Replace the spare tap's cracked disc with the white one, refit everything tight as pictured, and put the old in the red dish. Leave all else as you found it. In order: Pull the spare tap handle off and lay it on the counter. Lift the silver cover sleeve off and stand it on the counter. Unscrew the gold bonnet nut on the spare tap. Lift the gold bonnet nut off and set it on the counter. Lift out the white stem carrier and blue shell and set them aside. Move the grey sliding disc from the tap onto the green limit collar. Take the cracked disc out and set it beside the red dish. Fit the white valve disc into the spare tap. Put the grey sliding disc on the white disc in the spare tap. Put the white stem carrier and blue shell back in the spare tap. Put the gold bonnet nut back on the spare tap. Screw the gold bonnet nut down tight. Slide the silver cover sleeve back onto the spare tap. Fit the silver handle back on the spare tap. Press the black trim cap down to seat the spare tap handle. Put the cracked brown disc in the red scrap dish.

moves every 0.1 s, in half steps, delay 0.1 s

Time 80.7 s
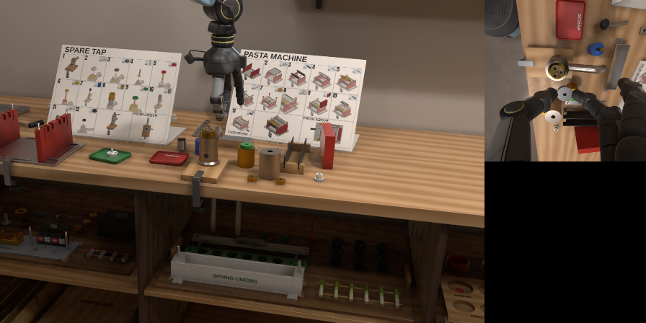C520 R492604635500600504520496598025t500474676i530601673m500522678r470601673e405477577

R580548526500500498500
R558554520
R535558512
R516548506
R504530500
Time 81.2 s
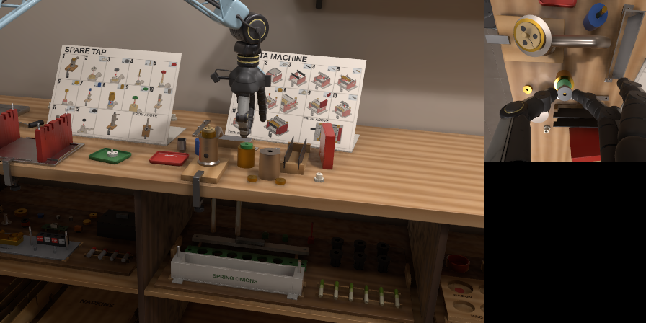C520 R507618640500600503520497598025t500474676i530601673m500522678r470601673e419495583

R500512500
hold
hold
hold
hold
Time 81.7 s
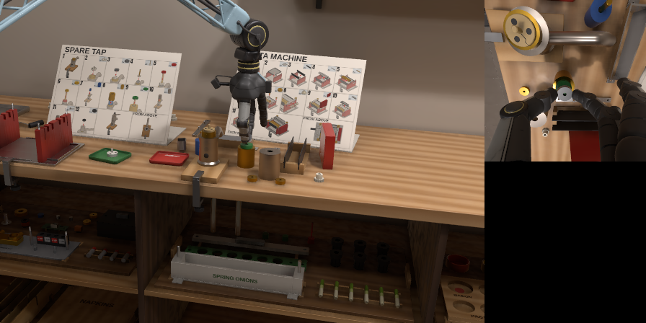C520 R508621640501600504520496598025t500474676i530601673m500522678r470601673e420497584

R500508500
R500516498
R500520498
R500518498
R500512498
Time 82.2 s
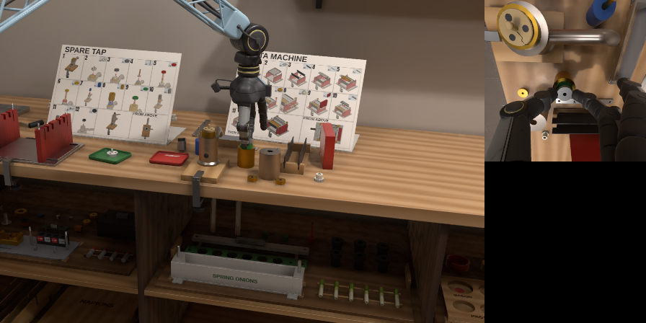C520 R508624640501600504520496598025t500474676i530601673m500522678r470601673e421498584

hold
hold
Rm500493498r500499501
Rt500497502i500503498m500503502r500503499
Rt500472507i500511493m500521505r500511493
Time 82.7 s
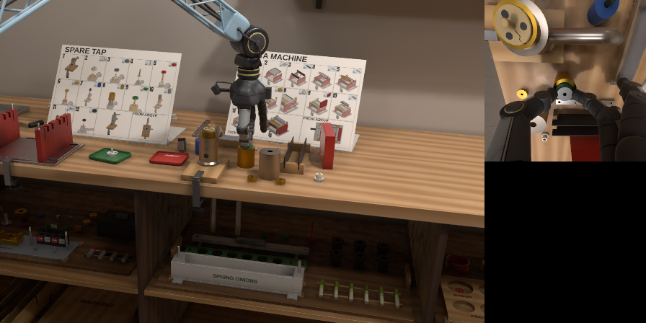C520 R508625640501600504520496598025t500474676i530601673m500522678r470601673e421499584

Rt500452506i500516490m500548505r500516490
Rt500443499i500516489m500560499r500518487
Rt500455493i500513491m500545495r500514489
Rt500476494i500509493m500526494
Rt500488496
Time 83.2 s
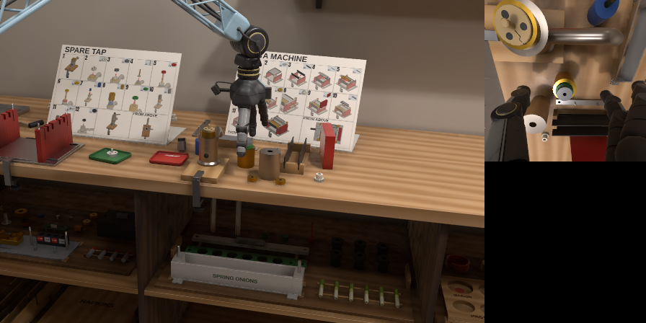C520 R508625640501600504520496598145t500416679i530621660m500583681r470622659e421499584

Rt500494498i500502498
Rt500498498m500500499
R500496500t500503499m500495499
R500492500t500507499m500492499
R500486500t500509499m500490499
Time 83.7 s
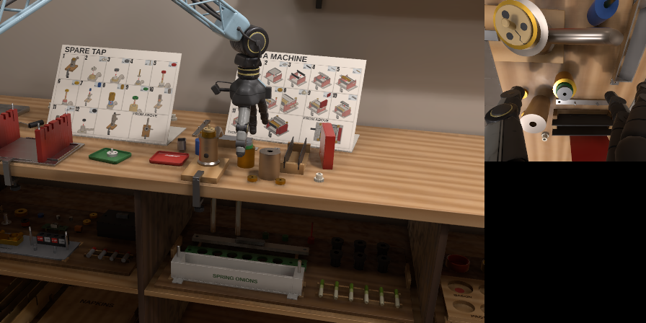C520 R508624640501600504520496598152t500411676i530624657m500586678r470624657e421499584

R498480500t500510500m500490500
R498472500t500510500m500490500
R496466500t500508500m500490500e486484499
R492460497t500506500m500489500e482478498
R483458494t500506500m500489500
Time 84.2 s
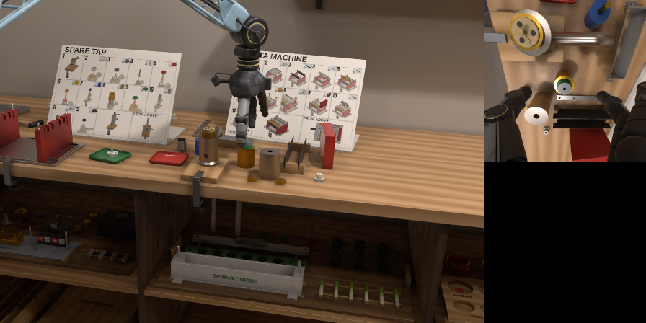C520 R507618640501600504520496598122t500425676i530625657m500570678r470624657e419496583

R473462491t500507499m500489500
R465466490t500508499m500489500
R457468490t500508499m500488500
R455468487t500508500m500488500
R453468485t500508500m500488495
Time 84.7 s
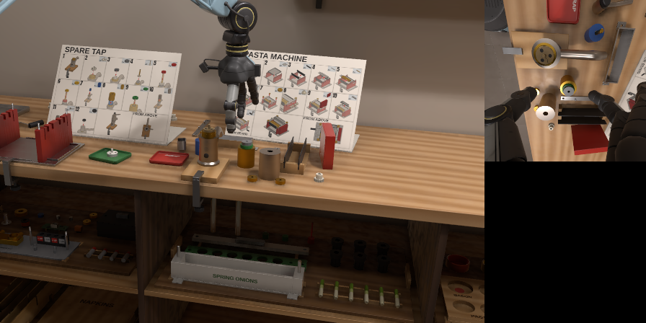C520 R499608637501600504520496598095t500435676i530625657m500553678r470624657e412486581

R453470487t500509500m500489490
R455472487t500510500m500489486
R459474488t500510500m500490487
R465478490t500509498m500490491
R469484491t500510493m500490496
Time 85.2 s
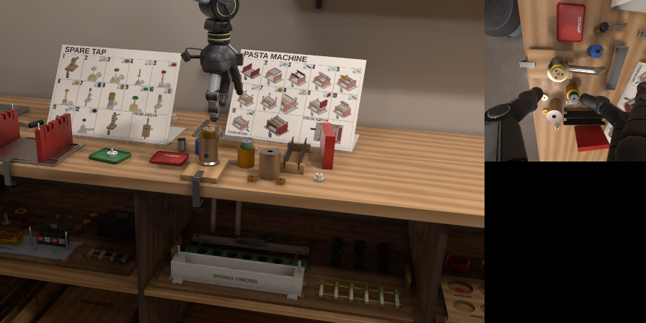C520 R487601633501600504520496598064t500447676i530625657m500534662r470624657e403475576

R475494491t500511488m500490499
R481504494t500511484m500490500
R484514496t500510488m500495500
R490522499t500509493m500495500
R496524500t500507498
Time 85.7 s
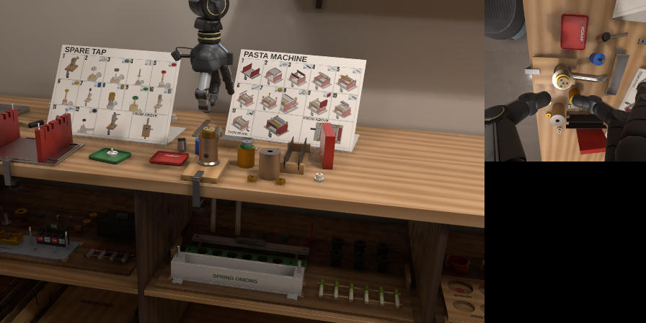C520 R481601632501600504520496598034t500465658i530625657m500522660r470624657e399471575

R498522500t500506500
R498516500t500506501
R500508500t500507501
R500504500
Rt500505500
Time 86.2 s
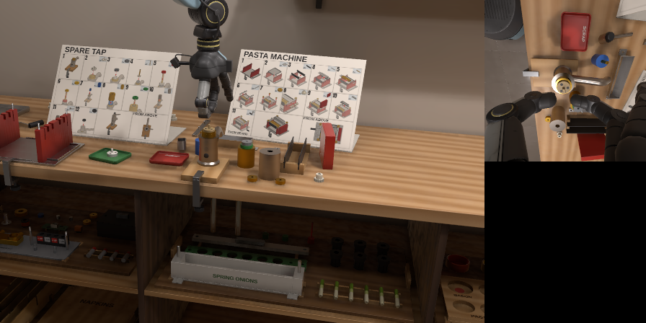C520 R481606632501600504520496598022t500474658i530625657m500519660r470624657e400472576

Rt500500499
Rt500501499i500497502m500496499r500498502
Rt500501500i500501500m500499500r500501500
Rt500501500i500501499
Rt500503499i500499501m500498499r500497502
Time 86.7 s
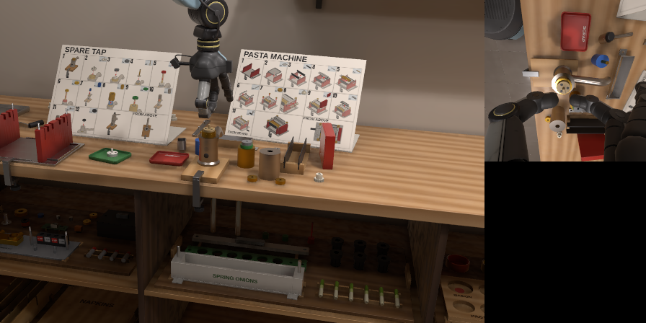C520 R481606632501600504520496598018t500476658i530623658m500517660r470624657e400472576

Rt500502500i500501500m500501500r500499500
Rr500503497
R500508498r500503497
R500518498
R502532500r500503497
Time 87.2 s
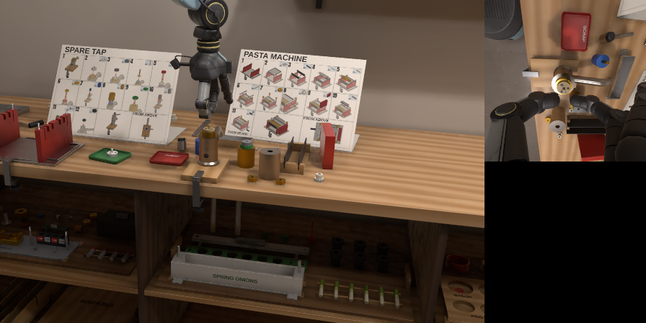C520 R481607632501600504520496598016t500479658i530625657m500518660r470620662e400473576

R502540502r500503497
R502536500r500503497
R502524500
R500510498r500504497
Rr500505496
